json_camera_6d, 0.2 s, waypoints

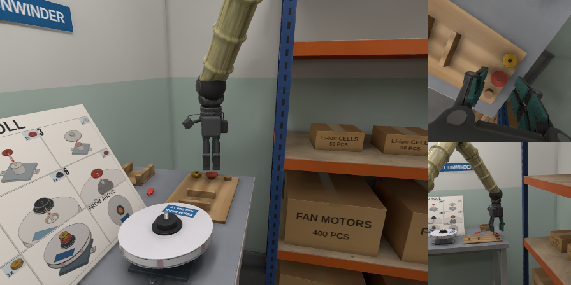R -10 58 799, 0 96 27, -4 -27 96, 56. Base. Camera 347, 0 -96 -28
{"arm": {"position": [-0.010, 0.058, 0.799], "rotation": [-0.999, 0.008, -0.037, -0.038, -0.275, 0.961], "gripper": 0.056}, "base": [0.000, 0.000, 0.000]}

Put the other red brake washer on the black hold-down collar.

{"arm": {"position": [-0.007, 0.079, 0.804], "rotation": [-0.999, 0.008, -0.037, -0.038, -0.274, 0.961], "gripper": 0.056}, "base": [0.000, 0.000, 0.000]}
